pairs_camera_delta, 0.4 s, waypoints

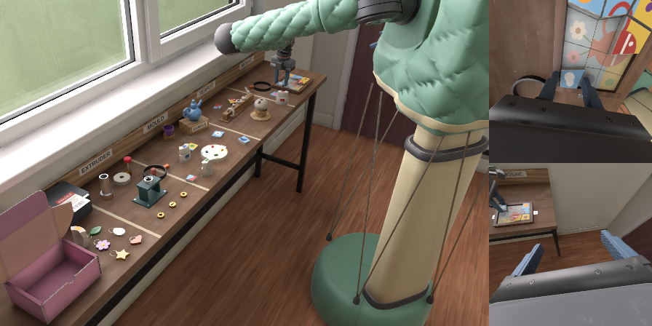R 637 -591 2112, -62 14 77, 53 -65 54, 110. L 179 -396 2157, -4 82 57, 83 34 -43, 43. Base. Camera 927, 4 -82 -57

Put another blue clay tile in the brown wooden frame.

R: position x=+0 y=+0 z=+0 | L: position x=-1 y=-6 z=-7 rotation rx=-0.3 ry=+0.3 rz=-0.1 | base forward=+0 left=+0 turn_left=+0.0
